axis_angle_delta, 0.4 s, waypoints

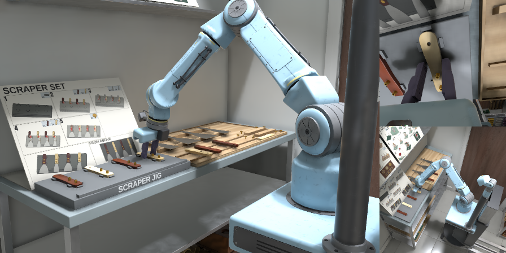R 599 41 42, 26 0 -97, 0 -100 0, 28. Base. Camera -248 843 363, 64 -74 -20, -76 -65 0

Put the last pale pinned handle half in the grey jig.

position: 0.1 -0.1 0.7; rotation: -0.27 0.95 0.16 0.2; gripper: 3.8
